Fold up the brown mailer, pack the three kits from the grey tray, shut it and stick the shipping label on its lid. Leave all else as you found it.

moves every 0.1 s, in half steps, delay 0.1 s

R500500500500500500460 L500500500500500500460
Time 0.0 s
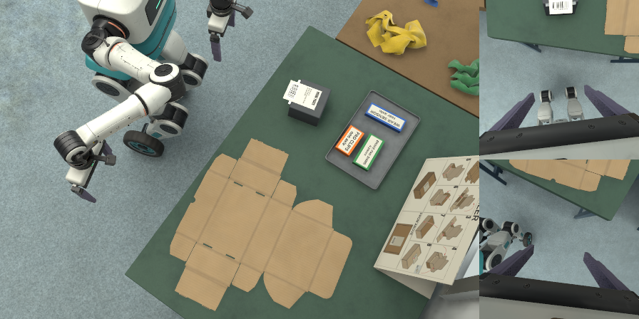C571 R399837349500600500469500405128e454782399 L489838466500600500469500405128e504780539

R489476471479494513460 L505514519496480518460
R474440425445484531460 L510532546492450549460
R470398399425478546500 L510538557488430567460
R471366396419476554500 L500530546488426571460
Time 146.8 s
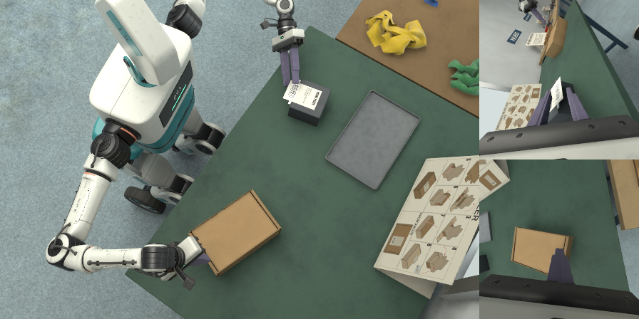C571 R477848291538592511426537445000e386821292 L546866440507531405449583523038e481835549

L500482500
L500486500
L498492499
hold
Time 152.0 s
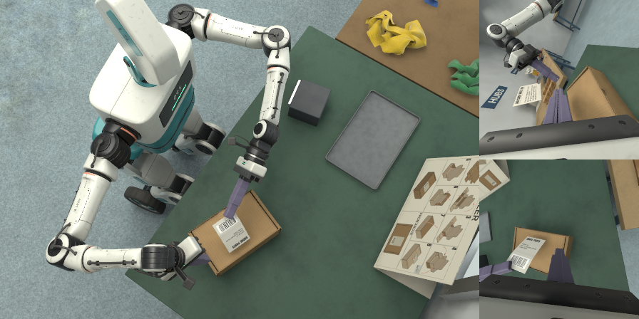C571 R477848291538592511426537445000e386821292 L493839320458531415468583546000e530817452

R550502526 L499548502
R559506530 L500556504e503534503
R556510531e544486493 L498554505e504530506
R553518530e539486495 L494552508e500530509
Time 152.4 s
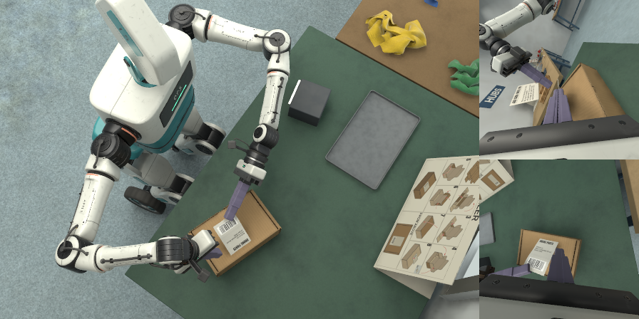C571 R487849296538592511425537445000e393819290 L492849320458530415468583546000e531823452

R551524529 L494546513e503528512
R544534528 L491540516e503520512
R539540526 L489532515
R522540514 L493518510
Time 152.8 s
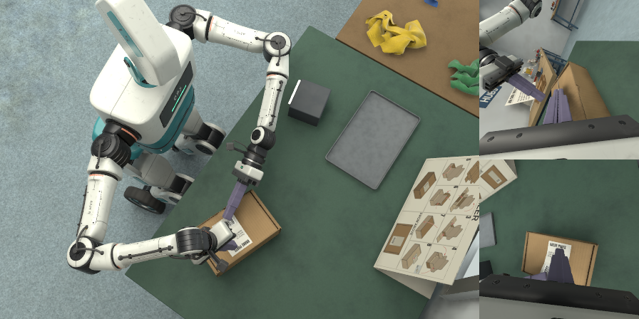C571 R499856303538592511425537445000e402818289 L490859323458530415467583546000e531829455

R507536505
R500532500 L500500500
R500532500
R500520500
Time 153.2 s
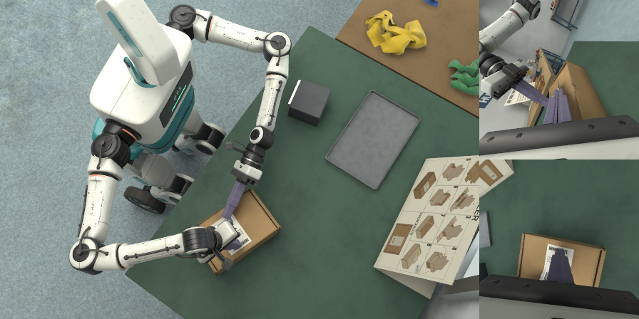C571 R500864304538592511426538445000e402820289 L490860324458531415468583546000e531830455

hold
R498508499
hold
hold
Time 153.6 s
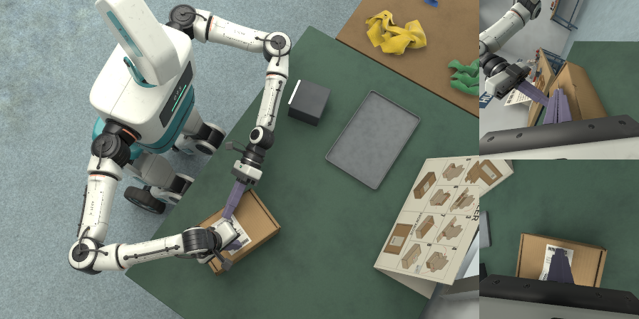C571 R500864304539592511426538445000e401820289 L490860324458530415468583546000e531830455

hold
L498500499
hold
hold
L498500499500500500510
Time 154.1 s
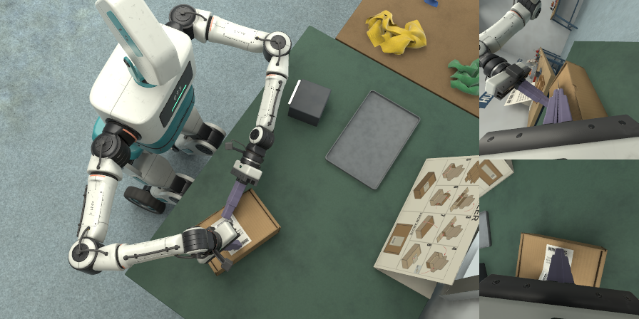C571 R500864304539592511426538445000e401820289 L490860324458531415468583546000e531830455

L498498499
hold
L497498503
L485490515
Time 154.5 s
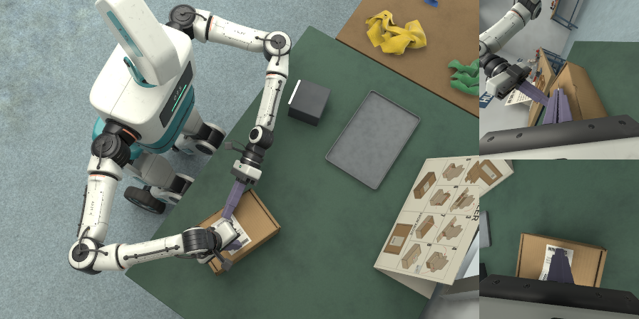C571 R500864304539592511426538445000e401820289 L490860324458531414468583545010e531829455

L472482529
L461488533
L455500528
L459518524
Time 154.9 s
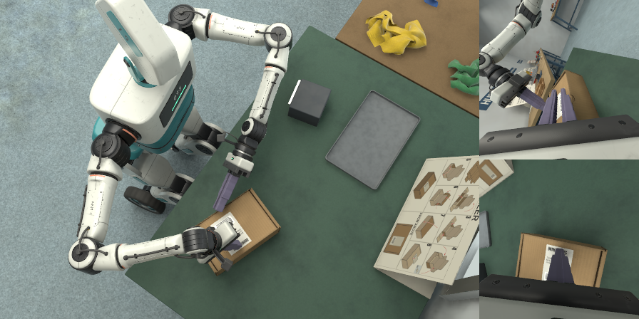C571 R500864304539592511426538445000e401820289 L483857330458530414468583545010e532822458

L466534518
L482544507
L497548497
L507544488
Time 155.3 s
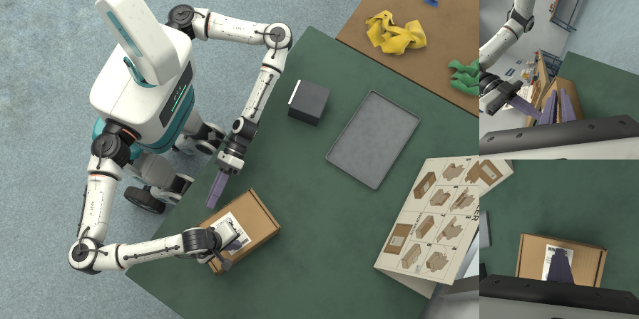C571 R500864304539592511426538445000e401820289 L477865333458530414468583545010e532820457

R497508503 L511534485
R486508518 L507518488
R473510536
R468510543
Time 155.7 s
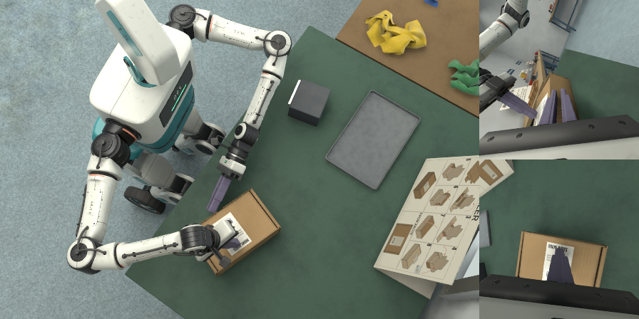C571 R498864306539591510426538445000e400820289 L478870331457530415468583545010e532830457

R467510546e477496503
R466510548
R466510548
R466508548 L503504497
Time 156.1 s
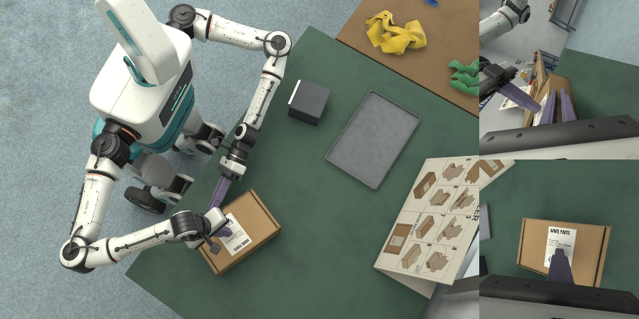C571 R492864315540591510426538445000e395820290 L478870331457530415468583545010e532830456

R467508545
R478508530
L503500497
hold
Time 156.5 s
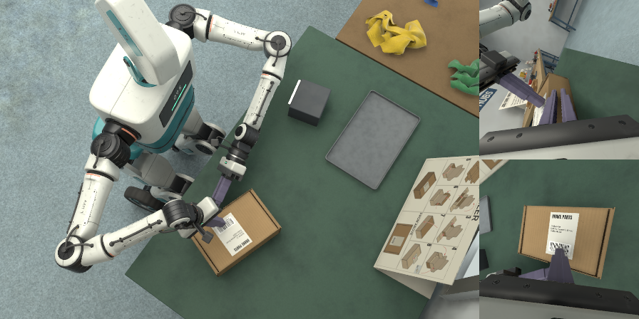C571 R487864321539591510426538445000e392821290 L478871331458530415468583545010e532830456

hold
R482474516 L497468516
R466442522 L494436533
R459426504 L509426539
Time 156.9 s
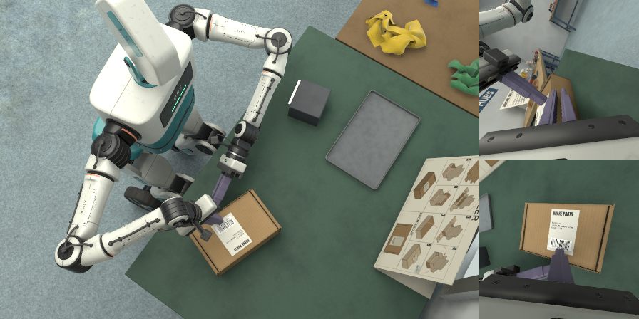C571 R485860324538592511426538445000e392820291 L478866333458530414468583545010e532827457

R459432480499500502540 L530432535500500500540e507464553
R455438463499500502540 L549438532500500500540e506488555
R451442457500500500540 L556442531500502500540e507502560
R449446452502500501540 L561446531500502500540e505514554
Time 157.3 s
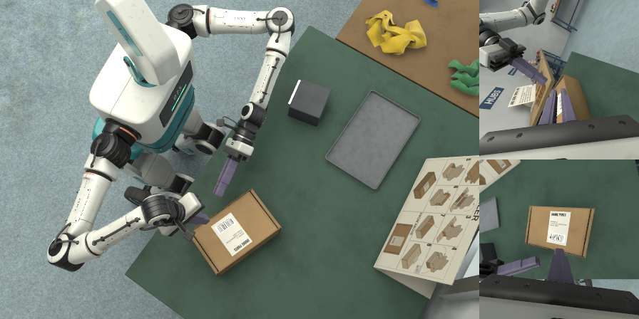C571 R475846319538592510426537445006e387819292 L486851341458531414468583545016e534816468

R453452453501500503540 L558452528499500502533
R472472470499500502522 L537472516
R491492490 L513490506500500500500
R501500498500500500500
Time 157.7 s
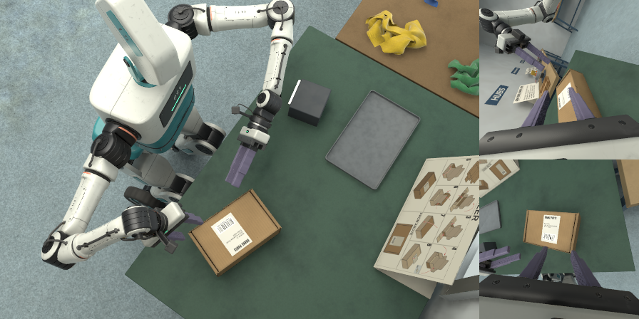C571 R467837311538592511426537445060e382821293 L496843346458530415467583545059e534818478

hold
hold
R500502500
hold
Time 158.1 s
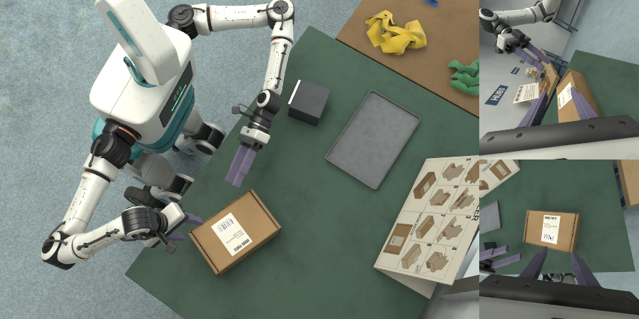C571 R467837311538592511426537445060e382821293 L496843346458530415467583546060e534818478

hold
hold
hold
hold
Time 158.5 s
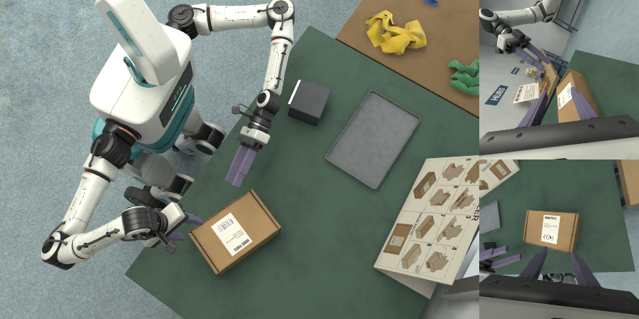C571 R467838311538592511426537445060e382821293 L496843346458530415467583546060e534818478

done
